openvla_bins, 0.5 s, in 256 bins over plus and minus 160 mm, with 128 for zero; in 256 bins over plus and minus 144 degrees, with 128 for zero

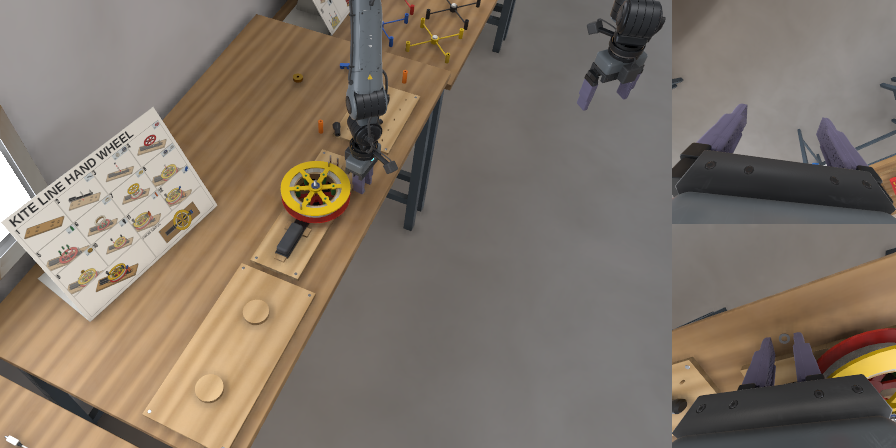R 69 -105 1645, 1 59 81, -54 68 -49, 27. L 600 -285 1414, 1 59 81, 94 -28 20, 94. Base. Camera 2097, 0 -59 -81

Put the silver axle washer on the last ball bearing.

128 135 138 128 128 128 74 128 128 128 128 128 128 255 128 128 128
